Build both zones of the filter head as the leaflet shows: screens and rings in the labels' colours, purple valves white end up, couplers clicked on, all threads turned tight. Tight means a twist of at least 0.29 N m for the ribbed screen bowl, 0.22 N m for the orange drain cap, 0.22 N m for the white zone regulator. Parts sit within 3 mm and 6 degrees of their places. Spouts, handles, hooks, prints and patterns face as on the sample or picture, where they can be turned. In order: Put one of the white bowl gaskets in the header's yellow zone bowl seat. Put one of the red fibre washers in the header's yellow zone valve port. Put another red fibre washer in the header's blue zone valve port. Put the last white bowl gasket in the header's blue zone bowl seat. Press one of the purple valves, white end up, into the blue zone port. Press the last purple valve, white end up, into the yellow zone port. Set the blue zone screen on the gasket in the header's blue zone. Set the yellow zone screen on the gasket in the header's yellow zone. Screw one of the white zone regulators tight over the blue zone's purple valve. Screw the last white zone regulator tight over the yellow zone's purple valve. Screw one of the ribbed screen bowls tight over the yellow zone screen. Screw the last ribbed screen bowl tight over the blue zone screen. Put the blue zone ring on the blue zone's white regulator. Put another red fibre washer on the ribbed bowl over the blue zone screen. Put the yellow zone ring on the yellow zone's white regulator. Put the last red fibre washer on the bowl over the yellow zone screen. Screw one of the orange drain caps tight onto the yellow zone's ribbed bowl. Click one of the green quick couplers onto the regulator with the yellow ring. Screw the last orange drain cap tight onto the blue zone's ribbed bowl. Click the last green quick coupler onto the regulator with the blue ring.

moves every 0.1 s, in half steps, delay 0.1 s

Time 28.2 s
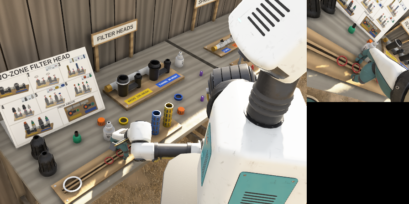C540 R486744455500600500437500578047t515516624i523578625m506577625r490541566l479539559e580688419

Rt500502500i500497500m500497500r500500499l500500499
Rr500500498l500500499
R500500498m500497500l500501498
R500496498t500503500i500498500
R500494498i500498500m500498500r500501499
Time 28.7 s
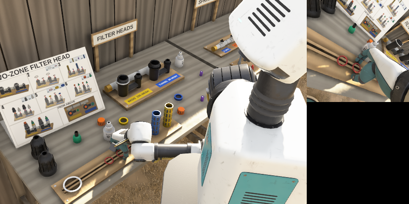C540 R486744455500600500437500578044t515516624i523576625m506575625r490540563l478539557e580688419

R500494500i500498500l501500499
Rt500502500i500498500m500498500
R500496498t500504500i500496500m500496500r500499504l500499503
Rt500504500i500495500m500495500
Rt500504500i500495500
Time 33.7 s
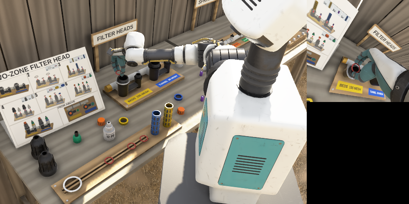C540 R479708547500600499443501582030t515523624i523568626m506569625r490541563l479539557e566645492

R569528562
R566532557
R551536542
R530538524
R514526507
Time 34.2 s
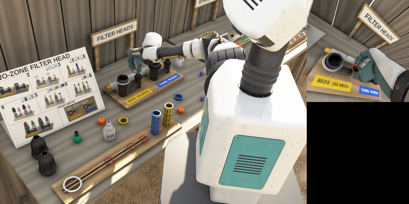C540 R496717563500600500443500582030t515523624i523568626m506569625r490541563l479539557e569641493

hold
hold
hold
hold
hold
hold
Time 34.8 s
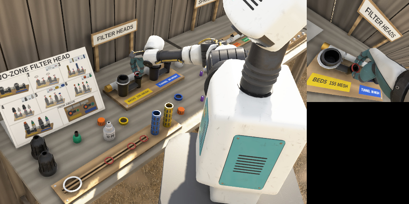C540 R498721565500600500443500582030t515523624i523568626m506569625r490541563l479539557e568646491

R503494493
hold
hold
hold
R503502503
R504508507
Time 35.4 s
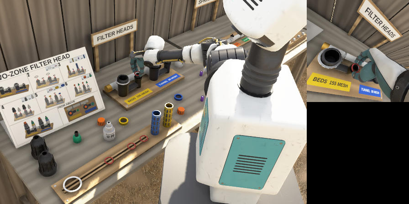C540 R498721564500600500443500582030t515523624i523568626m506569625r490541563l479539557e568645491

R501508506
R500504502
R502500500
R502500500
R502500498
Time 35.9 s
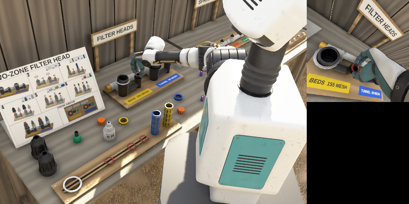C540 R498723566500600500443500582030t515523624i523568626m506569625r490541563l479539557e565649490

R501502496
R501506496
R501510496
Rr500500499
R499500496
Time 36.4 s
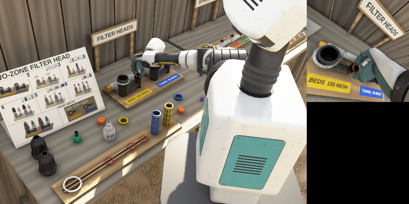C540 R498725566500600500443500582030t515523624i524568626m506567625r490541563l479539557e564652489

Ri500498499
Ri500499499
Rt500503500
R501494496t500501500i500500501
Rt500499500i500502501m500501500
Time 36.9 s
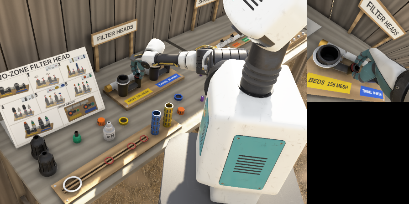C540 R498726567500600500443500582029t515523624i524568625m506566625r490541562l479539557e564652488

Rt500496500i500504501m500504500
Rt500494500i500506500m500506500
Ri500506499m500507500r500500502l500500501
Rt500498500l500500502
Ri500502500
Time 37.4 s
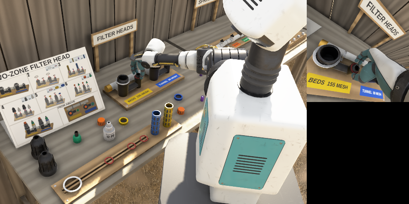C540 R498726567500600500443500582040t515518624i524573626m506572625r490541562l479539557e564652488

Rr500500502l500500502
R499490496t500498500i500503500m500504500
R494462491
R484436483500498500500
R463430461500496500500
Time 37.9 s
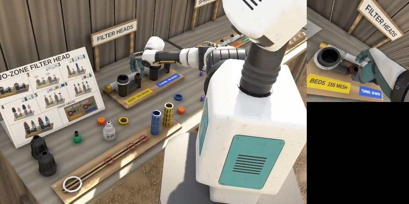C540 R497721566500600500443500582047t515516624i524578625m506578625r490541565l478539559e566649490

R444440441500496500500
R431450432500496500500
R429458430500496500500
R429464424500496500500
R438472416500496500500
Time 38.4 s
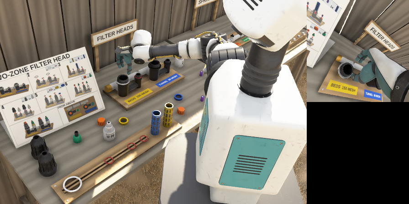C540 R481708550500600501440500580047t515516624i524578625m506578625r490541565l478539559e567640493

R465490408500496500500
R490508400498496500500
R512526399498496500500
R525536404500496500500
R532540405500496500500
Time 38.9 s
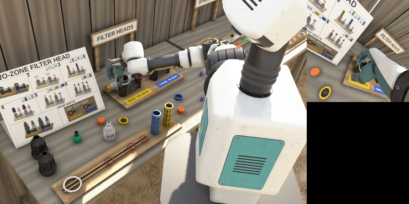C540 R476710525500600501437499578048t515516624i524578625m506578625r490541565l478539559e569645491

R532540407498496500500
R532540405498494498500
R532540405
R532542405500496500500
R532542405500496500500
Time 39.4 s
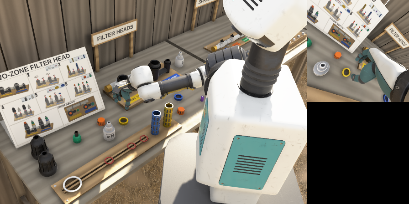C540 R485721501500600500435500576048t515516624i524578625m506578625r490541565l478539559e580656483

R531540403500496500500
R530540405500496500500
R530542405500494498500
R528542407
R525534420498496500500
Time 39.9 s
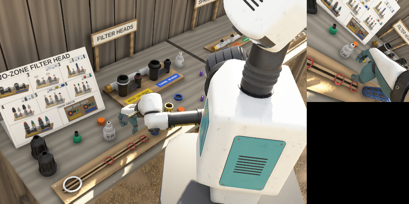C540 R494732476500600501431500573048t515516624i524578625m506578625r490541565l478539559e590678454

R520528436
R510514463
hold
hold
hold
